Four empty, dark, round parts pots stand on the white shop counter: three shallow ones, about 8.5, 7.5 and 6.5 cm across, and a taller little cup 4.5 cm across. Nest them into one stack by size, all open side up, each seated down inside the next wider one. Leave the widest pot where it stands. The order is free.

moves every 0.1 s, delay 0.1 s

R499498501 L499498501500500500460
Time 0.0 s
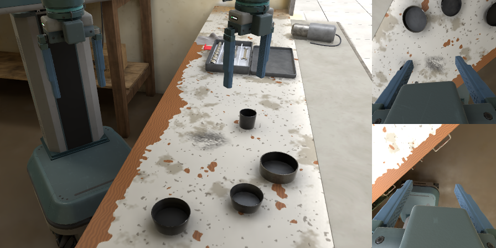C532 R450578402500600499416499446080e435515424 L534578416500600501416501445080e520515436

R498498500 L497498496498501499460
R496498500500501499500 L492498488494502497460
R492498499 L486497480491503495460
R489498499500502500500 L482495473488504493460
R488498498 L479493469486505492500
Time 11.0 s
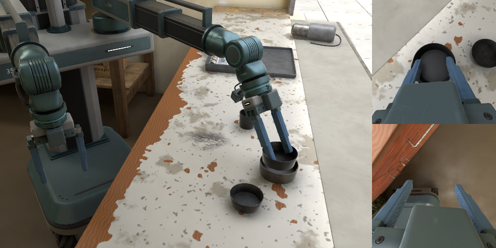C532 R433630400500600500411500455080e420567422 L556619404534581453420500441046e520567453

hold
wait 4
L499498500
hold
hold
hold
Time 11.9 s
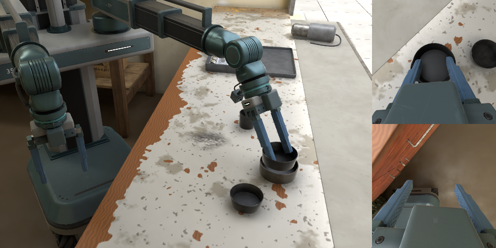C532 R433630400500600500411500455080e420567422 L556619404535581453420500440046e520567453

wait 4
L503498506
L506498510500499500500
L504498508
L501498503
hold
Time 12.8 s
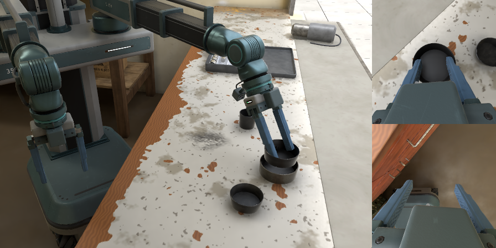C532 R433630400500600500411500455080e420567422 L558619406535581454420500439046e521567455

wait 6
R500502500e499503500 L499501501e499503500
R500509500e499510500 L499508501e499510500
R499516501e499518500 L500515501e499518500
R499520501e499521501 L500519500e500521499
R500518500e500520500 L500517500e499520500
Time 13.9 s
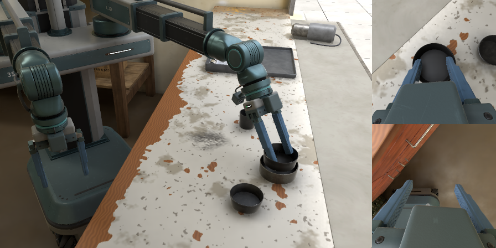C532 R433636400500600500411500455080e420574422 L558624407535581454421500439046e521574455

R500511500e500513500 L499511501e499513500
hold
L499499501500499500500
hold
hold
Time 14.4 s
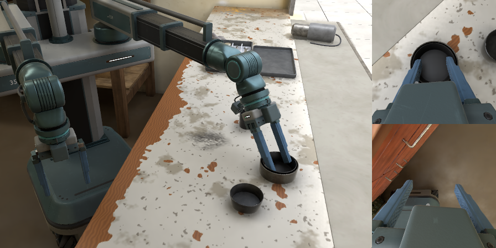C532 R433640399500600500411500455080e420577422 L558628407536581454421500439046e521577455

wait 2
L500499501500500500490
L500499501500500500490
L500499501500500500490
hold
L499498500499500500486
hold
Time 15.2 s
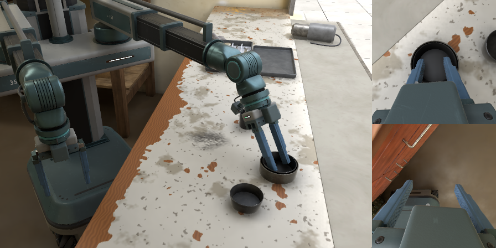C532 R433640399500600500411500455080e420577422 L558628407536581454421500439036e521577455

hold
hold
hold
hold
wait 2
L500494500498500498500
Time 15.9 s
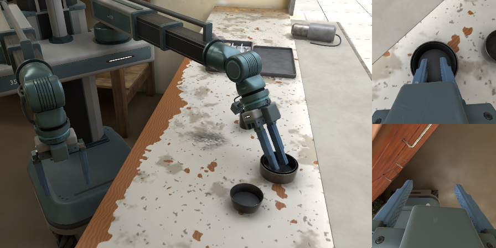C532 R433640399500600500411500455080e420577422 L558628407536581454421500439022e521577455

L501490500495500496500
L500486500493500494500
L500484498492500494500
L497485495493501495500
L493488491494502496500
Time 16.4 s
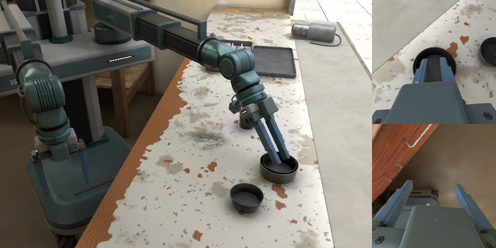C532 R433640399500600500411500455080e420577422 L558622405542572445421500439022e516577459

L483492481496504497500
L473495472499505498500
L469498468500506499500
L468499469500506501500
L470500472500505501500
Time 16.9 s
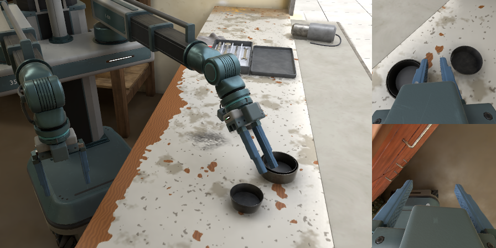C532 R433640399500600500411500455080e420577422 L545621391538569439415500447022e507577450

L474500477501505500500
L480499484500504500500
L486499489
L493499495500501500500
L498499499500501500500
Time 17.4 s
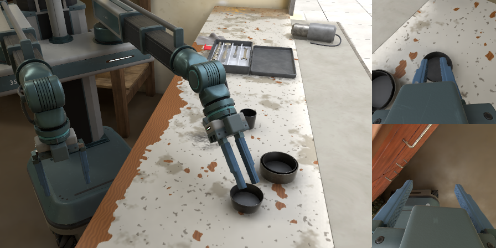C532 R433640399500600500411500455080e420577422 L535621382535570438413500451022e501577443

hold
hold
L500503498502500501500
L501508496505500503500
L501512497508500504500
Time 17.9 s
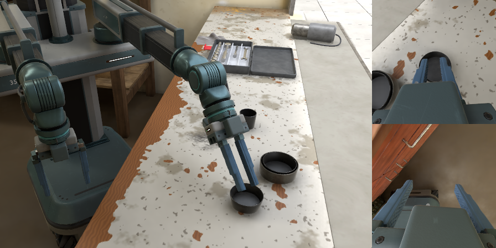C532 R433640399500600500411500455080e420577422 L535623381533573440412500452022e503577440

L499513501509500505500
L498511502508500505500
L499508502506500504500
hold
L500500501501500500500
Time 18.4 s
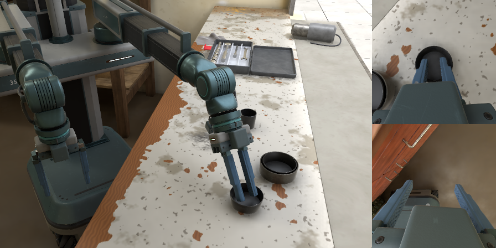C532 R433640399500600500411500455080e420577422 L535629381527582450412500452022e506577434

hold
hold
L499499501500500500522
L499500501501500501500
hold
hold
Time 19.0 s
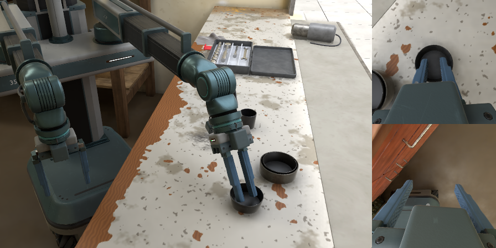C532 R433640399500600500411500455080e420577422 L535630382527583451412500452022e506577434

hold
hold
hold
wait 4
R500495501e499496500 L500494501e500496500
R500487501e499489500 L500486501e500489500
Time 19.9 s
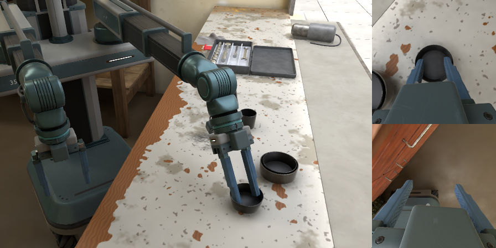C532 R433640399500600500411500455080e420577422 L535629382527583451412500452037e506577434

R500479501e499481500 L500478501e500481500
R499475501e499478500 L500475500e500478500
R499477500e499479500 L500476500e500479499
R500483500e500485500 L499483501e500485500
L499491501
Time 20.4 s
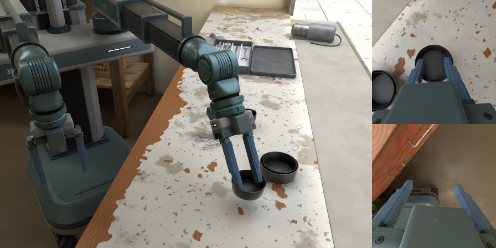C532 R433629399500600500411500455080e420566422 L535619382527583451412500452037e507566434

hold
hold
hold
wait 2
L507498507500499500500
L515498515500498500500
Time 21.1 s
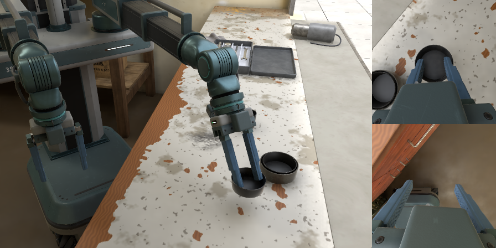C532 R433629399500600500411500455080e420566422 L535619382527583451412500452037e507566435

L522498524500496500500
L527498529500495500500
L528498532500494500500
L527498532500494500500
L525498530500495500500
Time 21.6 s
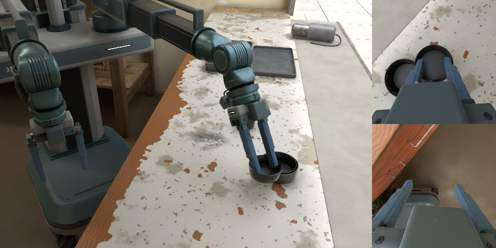C532 R433629399500600500411500455080e420566422 L549619396531583454417500444037e516566447

L521498525500496500500
L515498520500496499500
L510498514
L505498507500499500500
L501498502
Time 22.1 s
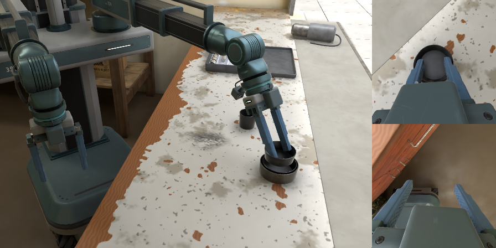C532 R433629399500600500411500455080e420566422 L558618407534583456421500439037e521566454

hold
hold
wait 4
R499500501 L499500501
R499507501e499508500 L499506501e500508500
R499515500e499516500 L500514500e500516499
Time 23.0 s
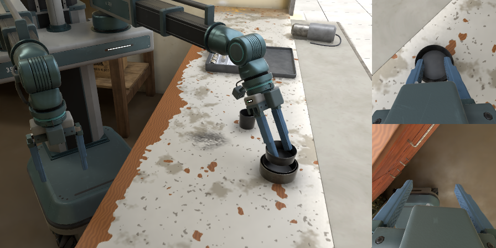C532 R433630400500600500411500455080e420566422 L557619407534583456421500439037e521566454

R500519500e500521500 L500519500e500521499
R500518501e500519500 L500517501e500519500
R500511501e500513501 L499510501e500513500
hold
hold
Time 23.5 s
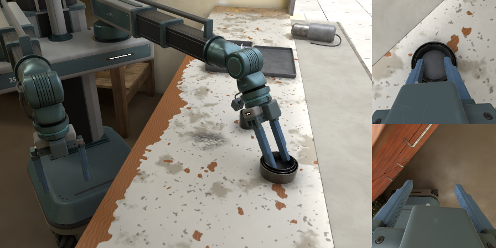C532 R433638400500600500411500455080e420575422 L558627407535582455421500439037e521575454

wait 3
L499502501501500501490
L499502501501500501490
L499502501501500501490
hold
L500499500500500500490
R499498501 L500498501500500500495
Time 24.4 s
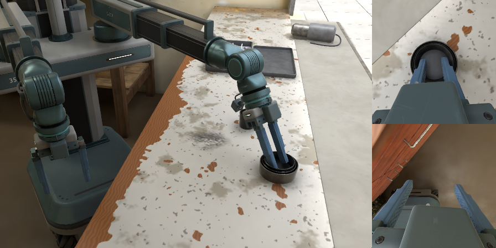C532 R433638399500600500411500455080e420575422 L558628407534583456421500439028e521575454

hold
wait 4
L499498500
hold
hold
L500497501
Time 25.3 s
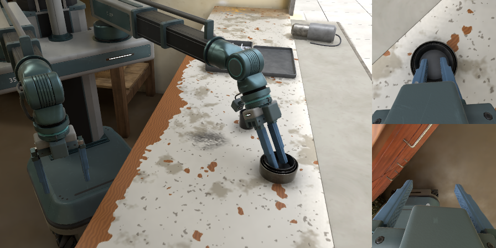C532 R433638399500600500411500455080e420575422 L558628407534583456421500439023e521575454

L500494500497500498500
L500489500495500496500
L501486500493500494500
L501484500492500493500
L500484505492499494500
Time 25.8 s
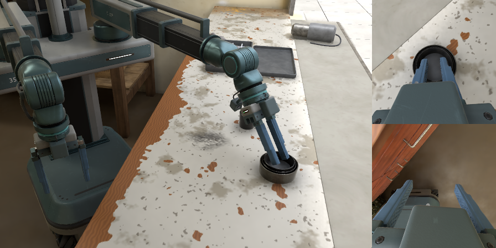C532 R433638400500600500411500455080e420575422 L558624406539577449421500439023e519575457

L498486512493499495537
L496489528495498496500
L494493542497497498500
L492495549498496499500
L490497548499496499500
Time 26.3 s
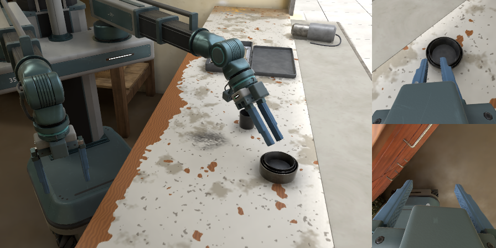C532 R433638400500600500411500455080e420575422 L556619423547569444423500436037e510575477

L489497549500496499500
L488497548499497499500
L487497547499497500500
L486498547500496500500
L487498542500496499500
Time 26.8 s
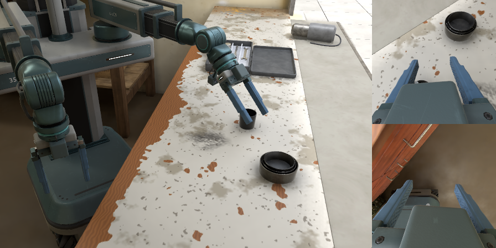C532 R433638400500600500411500455080e420575422 L549618449551567447428500431060e500575500

L488498536500497499500
L490498527500498500500
L493498518
L496499509500499500500
hold
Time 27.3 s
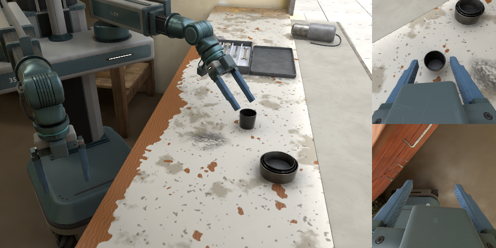C532 R433638400500600500411500455080e420575422 L544617462553567448430500428060e493575511

L499499501
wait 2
L500498500
L502499497
L506500493501500501500
L508505490503500503500
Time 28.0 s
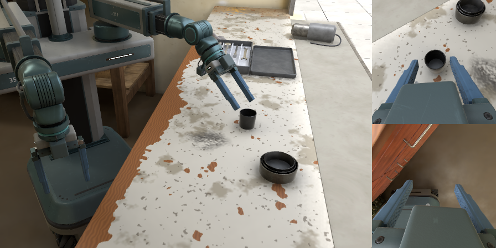C532 R433638400500600500411500455080e420575422 L545618461553567449431500428060e495575509

L507511491505500506500
L505513494506501507500
L502511499506501506500
L499507501504500504500
hold
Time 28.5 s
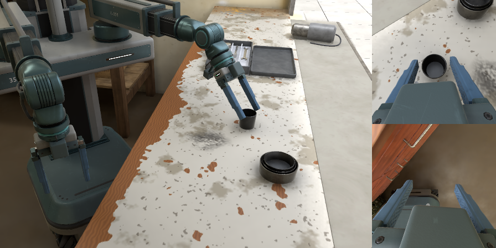C532 R433638399500600500411500455080e420575422 L548624458546577455430500428060e502575503

hold
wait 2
L500499501501500500497
L500500501
hold
L499499501500500500497
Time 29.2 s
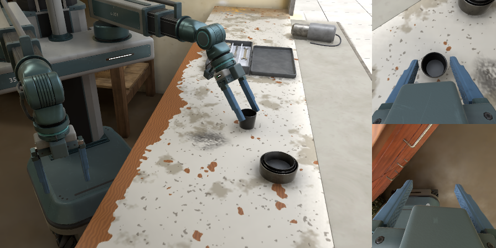C532 R433638399500600500411500455080e420575422 L548624458545578456430500428057e502575502

hold
L499499501500500500497
hold
L500499500500500500497
hold
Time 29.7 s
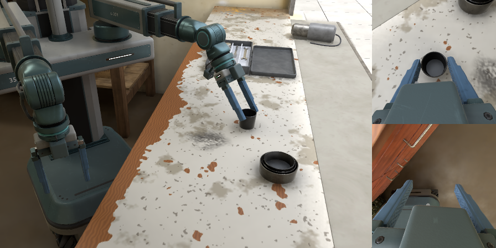C532 R433638399500600500411500455080e420575422 L548624458545578457430500428051e502575502

L499498501500500500497
L499498501
hold
L500499500500500500497
hold
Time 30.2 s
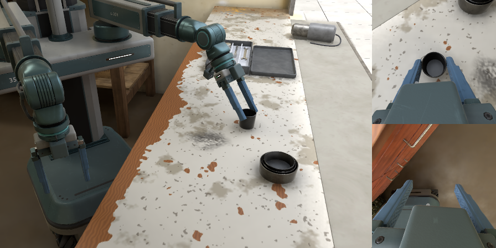C532 R433638400500600500411500455080e420575422 L548624458545578457430500428045e502575502

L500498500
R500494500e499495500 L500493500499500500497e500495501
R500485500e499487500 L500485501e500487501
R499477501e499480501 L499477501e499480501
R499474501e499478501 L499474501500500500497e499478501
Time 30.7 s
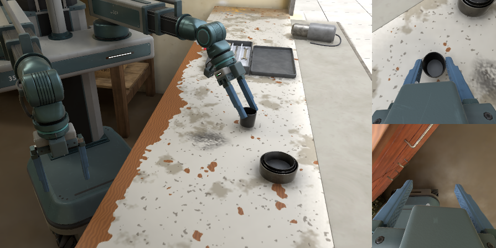C532 R433634399500600500411500455080e420570422 L548621458545578456430500428043e502570502

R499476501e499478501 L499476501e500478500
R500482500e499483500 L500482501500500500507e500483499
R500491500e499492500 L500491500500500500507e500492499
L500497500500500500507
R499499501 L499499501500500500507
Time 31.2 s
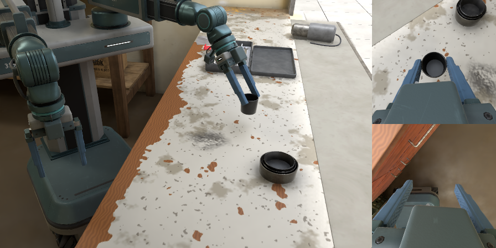C532 R433626399500600500411500455080e420563422 L548612458545578456430500428046e502563502

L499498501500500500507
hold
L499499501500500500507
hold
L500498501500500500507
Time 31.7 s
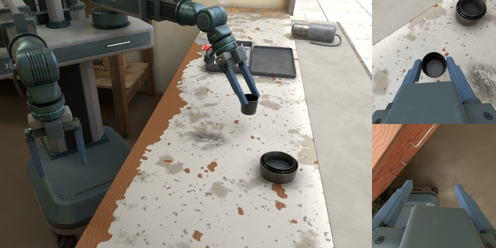C532 R433626399500600500411500455080e420563422 L548612458545578457430500428046e502563502

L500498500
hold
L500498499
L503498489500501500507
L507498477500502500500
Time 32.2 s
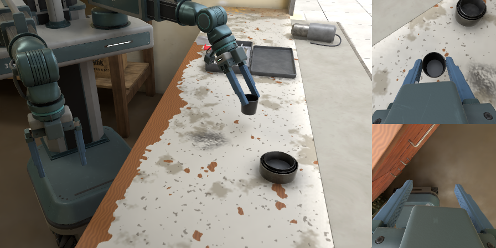C532 R433626399500600500411500455080e420563422 L548612457545578456430500428044e503563500

L510499464500503500507
L512498455500504500500
L512498450500504500500
L511498450499504500507
L508498450499505500500
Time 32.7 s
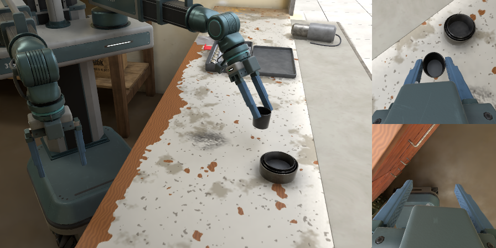C532 R433626399500600500411500455080e420563422 L554612437542578454426500432042e511563484

L507498451500505499500
L505498455500504499507
L504498462499503500500
L503498471499502500500
L502498480
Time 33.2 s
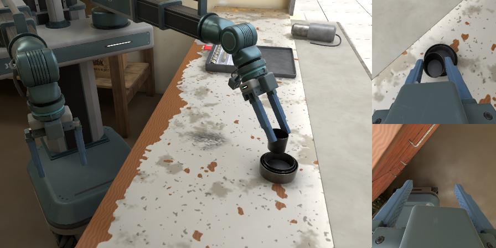C532 R433626399500600500411500455080e420563422 L558612410538578451421500438040e519563459

L500498491
L499498498499501500507
hold
hold
L500498501
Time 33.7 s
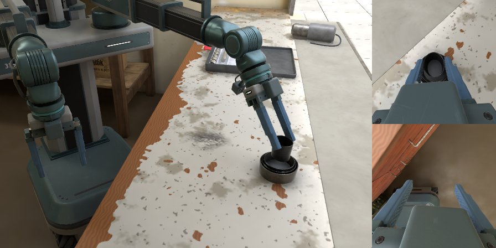C532 R433626399500600500411500455080e420563422 L558612406538578450421500439039e519563457

L501498502
hold
hold
hold
R500501501 L499501500
R500508501e500509500 L499508500e499509498
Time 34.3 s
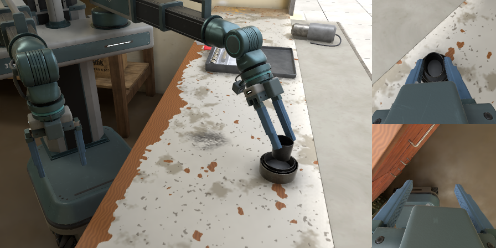C532 R433626400500600500411500455080e420563422 L558613406538578450421500439039e519563457

R500515500e499517500 L500515501e500517499
R500518500e499520500 L500518501e500520499
R499516501e499517500 L500516501e500517499
R499508501e499510501 L499508501e500510499
hold
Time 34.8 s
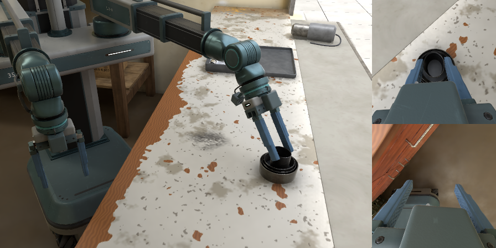C532 R433635400500600500411500455080e420572422 L558621406538578450421500439039e519572457

R500498500 L499499500501500500500
hold
hold
L500499500500500500523
hold
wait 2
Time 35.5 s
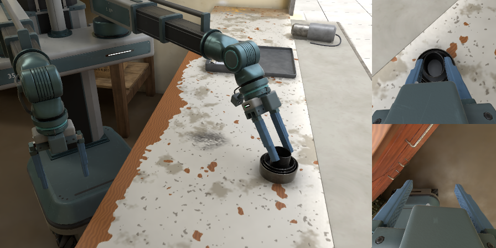C532 R433634399500600500411500455080e420572422 L558621406538578450421500439044e519572457

hold
hold
hold
L499499501
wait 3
R500496500 L500495501
R500490501e499491500 L500489501e500491500
R499481501e499484500 L499481500e500484500
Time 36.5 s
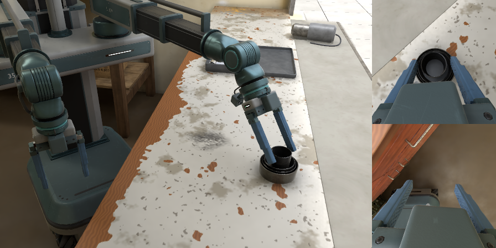C532 R433634399500600500411500455080e420570422 L558620406538578450421500439062e519570457

R499474501e499479500 L499474500e499479500
R500469500e499477500 L499470501e498477502
R500469500e500478500 L500470501e498478503
R500470501e499478500 L500472500e500478501
R499470501e499478501 L500473500e500478500
